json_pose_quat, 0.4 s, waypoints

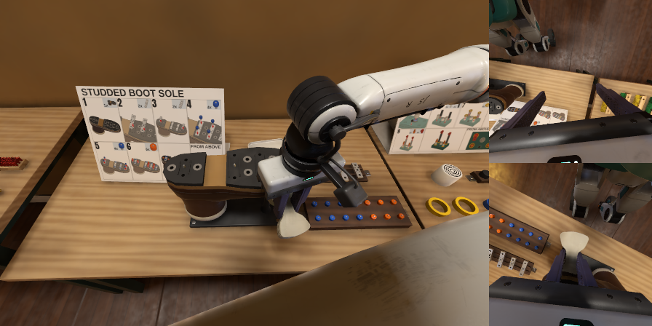R 297 -169 896, 0 -1 -100, -1 100 -1, 27. L 365 380 1089, 0 0 -100, 0 100 0, 128. Base. Head -18 52. Camera 141 -23 1304, 59 -19 -79, -31 -95 0
{"right": {"position": [0.297, -0.169, 0.896], "rotation": [0.002, 0.006, -1.000, 0.005], "gripper": 0.027}, "left": {"position": [0.365, 0.380, 1.089], "rotation": [0.000, 0.001, -1.000, -0.001], "gripper": 0.128}, "base": [0.000, 0.000, 0.000], "head": [-0.315, 0.907]}

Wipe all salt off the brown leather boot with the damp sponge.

{"right": {"position": [0.309, -0.107, 0.896], "rotation": [-0.001, -0.155, -0.988, 0.002], "gripper": 0.022}, "left": {"position": [0.365, 0.381, 1.088]}, "head": [-0.314, 0.907]}
